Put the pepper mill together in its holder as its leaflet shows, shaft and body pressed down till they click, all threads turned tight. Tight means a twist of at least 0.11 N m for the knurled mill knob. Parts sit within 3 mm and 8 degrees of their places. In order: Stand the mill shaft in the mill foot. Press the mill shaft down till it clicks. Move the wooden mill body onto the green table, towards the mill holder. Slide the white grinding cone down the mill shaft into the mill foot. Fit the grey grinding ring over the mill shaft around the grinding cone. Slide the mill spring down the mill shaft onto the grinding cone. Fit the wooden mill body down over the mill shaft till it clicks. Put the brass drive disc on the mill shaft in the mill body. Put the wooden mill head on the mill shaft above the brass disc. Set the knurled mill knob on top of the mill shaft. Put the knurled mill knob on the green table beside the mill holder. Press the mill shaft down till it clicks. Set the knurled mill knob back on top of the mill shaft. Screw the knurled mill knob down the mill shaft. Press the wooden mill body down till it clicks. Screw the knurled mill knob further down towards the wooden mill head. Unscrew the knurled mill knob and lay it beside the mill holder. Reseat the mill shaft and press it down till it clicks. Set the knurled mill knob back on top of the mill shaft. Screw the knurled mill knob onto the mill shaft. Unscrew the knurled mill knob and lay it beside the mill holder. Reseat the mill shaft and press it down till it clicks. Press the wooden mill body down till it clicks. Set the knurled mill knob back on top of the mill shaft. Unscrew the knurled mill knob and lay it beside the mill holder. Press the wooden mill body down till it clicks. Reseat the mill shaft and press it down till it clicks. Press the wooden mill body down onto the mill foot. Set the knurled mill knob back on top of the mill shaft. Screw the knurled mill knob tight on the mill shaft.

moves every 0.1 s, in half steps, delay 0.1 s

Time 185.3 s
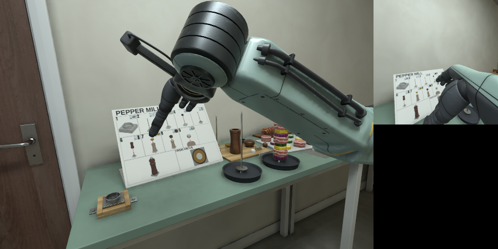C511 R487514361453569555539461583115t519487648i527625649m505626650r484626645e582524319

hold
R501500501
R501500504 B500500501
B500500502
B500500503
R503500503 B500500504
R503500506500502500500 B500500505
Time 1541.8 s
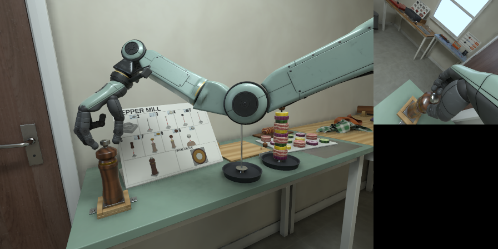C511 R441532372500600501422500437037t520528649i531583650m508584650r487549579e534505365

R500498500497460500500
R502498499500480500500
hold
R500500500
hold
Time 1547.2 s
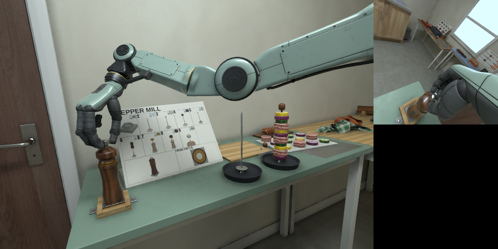C511 R441531372500600500440500420023t519535648i531577650m508576650r487549578e531496367

Ri500499500r500500499
Rr500500499
hold
Rr500500502
Rr500500501
hold
Rr500500499
Rt500502500i500498500m500499500r500500501
Rt500501500i499500500r500500501
Rr500499500
Rr500500499
Rr500500498
Ri501499500
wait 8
Rt500502500m500499500
Rr500500499
Rr500500498
Rt500502500i500499500m500498500
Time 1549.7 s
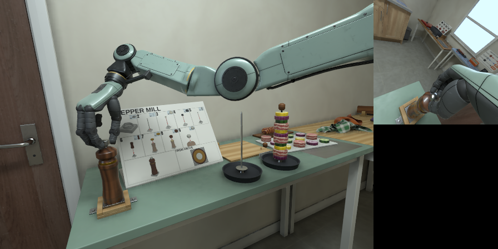C511 R441531372500600500440500420020t519536649i531575650m508575650r486549576e531496367

hold
hold
Rt500503499i500498500m500498499
hold
hold
Rt501504499m500497499r500501499
R500498500r500501498
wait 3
R500496500
hold
hold
Rt500505499i499498499r500500499
Rt500506499r500500498
R502496499r500501498
Rm500497499r500501498
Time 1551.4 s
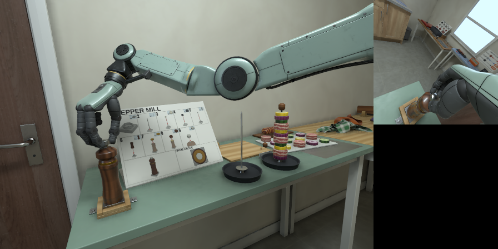C511 R441531372500600500440500420018t519537649i531574650m508574650r486550572e531496367

R500496500t500507498i500497499m500496498r500501498
Rt500508498r500501497
Rr500501497
Ri499497499
Rt501510497i499496499m499495498
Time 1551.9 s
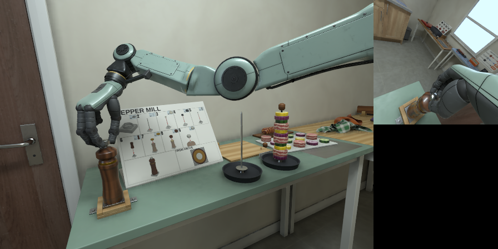C511 R441531372500600500440500420017t519537649i531574650m509574650r486551569e531496367

Rt501514496i499494498m499493497
R502494499t501515496
R502492499i499493498m500492497
Rr500500499
R500490500500502500500
R501490502500506500500
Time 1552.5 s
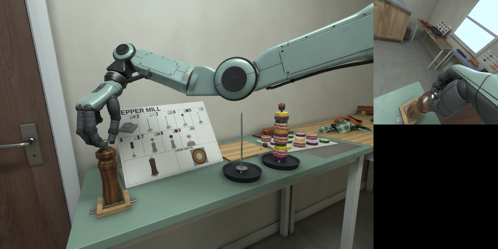C511 R440531372500600500439500421016t519538649i531574650m508574650r486552567e531496367

R503490500500522500500
R502492499500540500500
R502494499500552500500
R503494497500560500500
R503494497500564500500
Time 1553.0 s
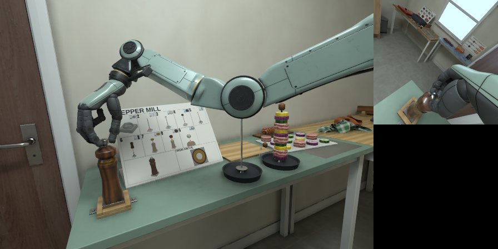C511 R441530372500600500413500450016t519538648i531573650m508574650r486551567e536511363

R500494497500570500500
R502494499500578500500
R502494496503582500500
R500494497503584500500
R500494497502586499500
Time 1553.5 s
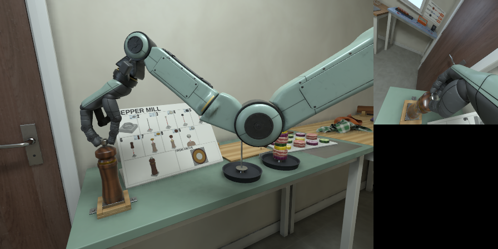C511 R441530372499600499403500523016t519538648i531573650m508574650r486552567e539523351

R502494499502588499500
R502494499503586497500
R500494497503584497500
R499492498503584497500
R500492497502578499500
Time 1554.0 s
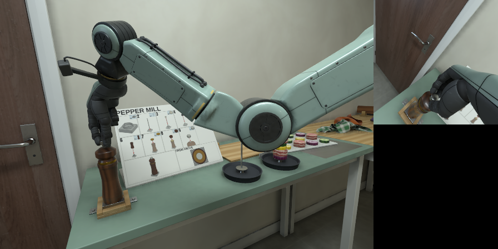C511 R440531371500600499451501587016t519538648i531573650m508574650r486552567e533517339

R502492499502568499500
R502494499503560497500
R500492500503556497500t503514496
R502492499502550499500
R502492499500544500500
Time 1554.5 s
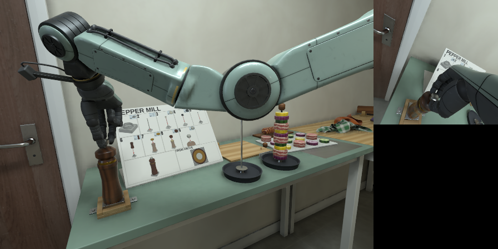C511 R440531371500600500503500600016t519538649i531573650m508574650r486552567e526503335

R503492500500528500500
R503492500500510500500
hold
hold
R500494500500496500500
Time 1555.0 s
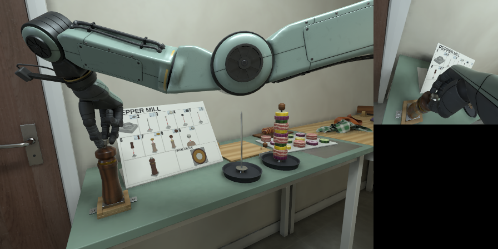C511 R440531371500600500520500598016t519538649i531573650m508573650r486552567e523492335

R503496500500492500500
R503496500500492500500
R503496500500494500500
R502496499
R502498499
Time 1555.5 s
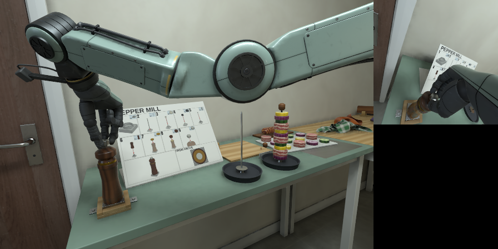C511 R440531371500600500514500599016t520538649i531573650m508573650r486552567e523495335

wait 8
R501496502t500515495
hold
hold
hold
hold
hold
hold
hold
Rt500512496i499494498m499493497
Rt500511497i499495499m499494498
Rt500510497i499496499
Rm500495498
Rt500509498
hold
hold
Rt500508498i499497499m500496498
Rt500507498
Rt499506498i500498499m500497498
Rr500500501
Rm500497499
Rt500505499r500499502
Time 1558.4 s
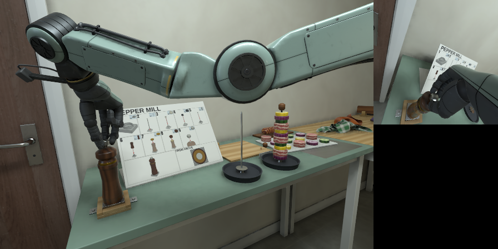C511 R440531371500600500514500599017t519538648i531574650m508574650r486552568e524495335

hold
Rr500499502
Ri499499500
Rt500504499m500497499r500500502
Rm500498499
Ri500499500r500499502
Rt499503499r500499502
Rr500499502
Rr500500502
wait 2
Rt500502500m500498499r500500501
hold
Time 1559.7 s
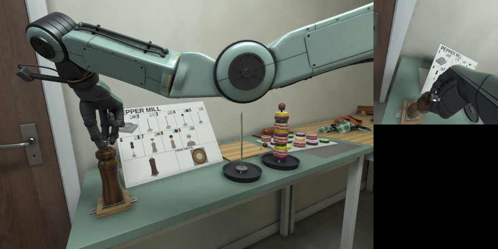C511 R440531371500600500514500599019t519536649i531574650m508574650r487549575e523495335

Rr500499502
Rm500499499
hold
Rr500500501
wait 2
Rt500501500i500499500m500499500
Rt500499500i500499500m500500501
Ri500501500m500501500
Rt500499500
Rt500499500i500502500m500502499
Rt500498500i500502500
Rt500495500i500505500m500505500
Rt501493500i500508500m500508501r500500501
Rt501495500i500506500r500500502
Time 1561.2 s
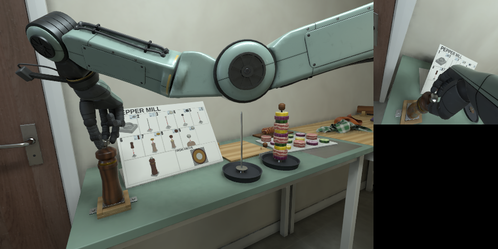C511 R441531371500600500514500599030t519531649i531580650m508580650r486549577e523495335

Rm500504500r500500502
Rr500500502
hold
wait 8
R500500500500480500500
R500500500500458500500
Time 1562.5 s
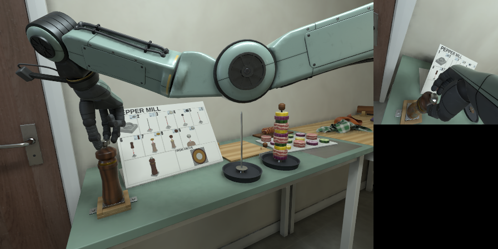C511 R440530371500600500512500599036t519528649i531583650m508584650r486549580e523495335

R503502500500446500500
R503502500500440500500
R501502502498436501500
R501500502498430501500
R501502502500424500500
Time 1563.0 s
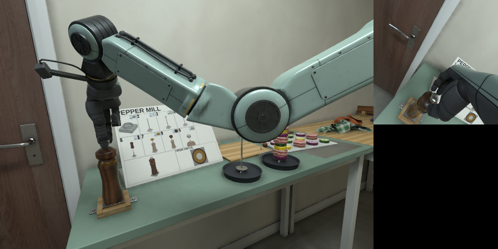C511 R441531371500600500450500587037t519528649i531583650m508584650r486549580e533517339

R500502500500420500500
R501502502498416501500
R501502502498416501500
R500500503497416500500
R500500503497416500500
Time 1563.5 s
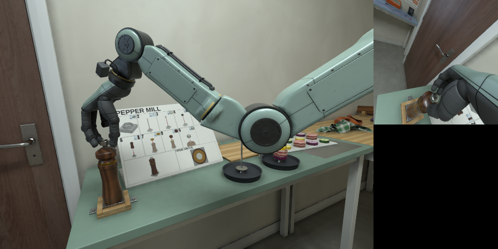C511 R441531371501600501403500524037t519528649i531583650m508584650r486549580e539523350

R500500503496418501500
R500500503496420501500
R500500503497424500500
R500500500497430500500
R500500500497436500500
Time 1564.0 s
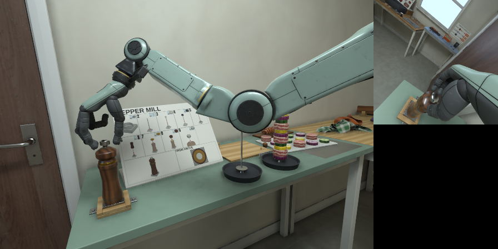C511 R441531372500600501413500451037t519528649i531583650m508584650r486549580e536512362

R498500501497440500500
R500500500497446500500
R501498502500460500500
R501498502500482500500
hold
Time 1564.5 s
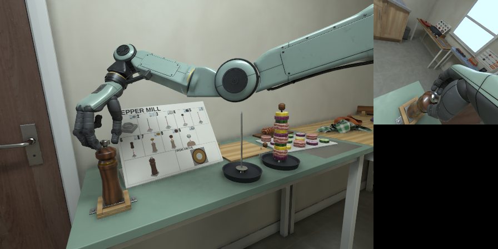C511 R440531372500600500440500420037t519528649i531583650m508584650r486549580e532497367

hold
hold
R500500500
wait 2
Rt500505500i500496500m500497500
Rt500504499i500498499m500499499
Rt500505499i500497499m500498499r500500498
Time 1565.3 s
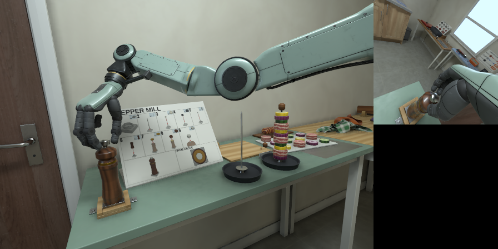C511 R441531372500600500440500420033t519530649i531582650m508583650r486549580e531496367

Rt500501500i500498500m500498500r500499500
Rt500502499i500499500m500500501r500499500
Rt500501500r500500499
Rt500499500m500499500r500500501
Rt500500501r500501500
Rt500501500i500499500r500500499
Rr500501497
Rt500499500i500500501m500499500r500500501
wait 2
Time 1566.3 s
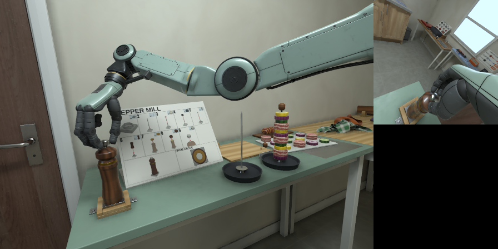C511 R441531372500600500440500420027t520533649i531579650m508580650r486549579e531496367

Rt500499500i500499500
Rt500501500i500498499r500500499
Rm500499500r500499500
Rr500500499
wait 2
Rt500502500i500499500m500498500r500500501
Rt500501500i500501500m501500500r500500501
Rr500500499
Rt500501500i500499500m500499500r500500501
Ri500500501m500499500r500500499
hold
Rm500499500r500500501
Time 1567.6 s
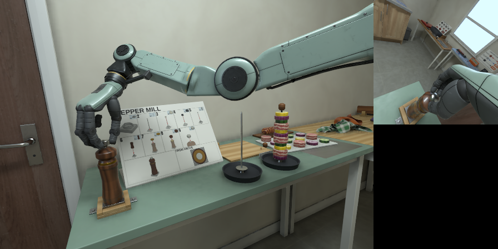C511 R441531372500600500440500420023t520536649i531578650m509577650r486548579e531496367

Ri500498500r500500501
hold
hold
Rt500501500i500498500m500499500
hold
Rr500500499
Rt500501500i500498500r500500498
Rt500502500i500498499
Rm500499500
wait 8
Rt500503499r500500499
Ri499498500m500499500
Rr500500498
hold
hold
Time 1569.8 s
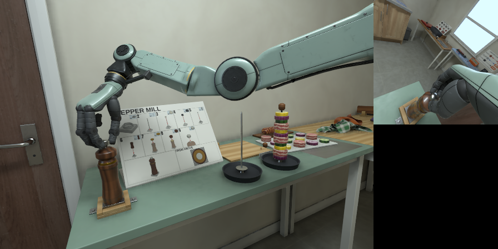C511 R441531372500600500440500420018t520537649i531574650m508575650r486549575e531496367

hold
Rt500504499m500498499r500501499
hold
Rr500501498
R500498500
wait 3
R500496500t500505499i500497499r500500499
Rt501506499r500500498
Ri500496499m500497499r500501497
R500496500t501507498r500501497
Rt500508498i499496499r500501497
Rm499496499
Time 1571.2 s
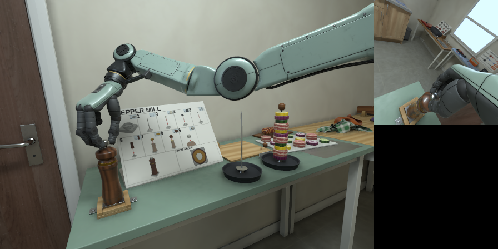C511 R441531372500600500440500420017t520538649i531574650m509574650r486551570e531496367

Rr500501498
Rt501508498
Rt501510497i499495498m500496498
R500496500t501514496i499492498m500494497
R500494500t501515496
Ri499492498m500493498
R502492499m500493497
R503490500500502500500
R501490502500506500500
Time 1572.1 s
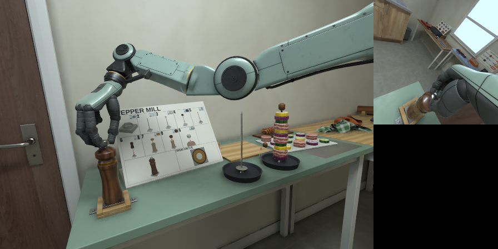C511 R440531372500600500440500420016t520539649i531573650m508574650r486552568e531496367

R502490499500522500500
R502492499500540500500
R503494497500552500500
R503494497500560500500
R502496499500564500500
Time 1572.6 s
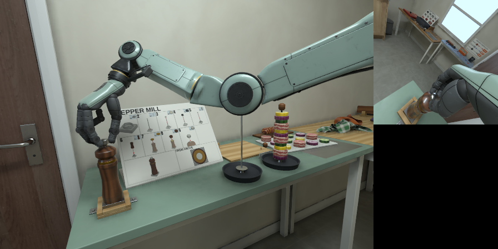C511 R441530372500600499416500445016t519539649i531573650m508574650r486552568e536511363

R502494499500570500500
R502494499502578499500t503515495r500500499
R502494496503582500500
R502494496503586500500
R500494497502586499500
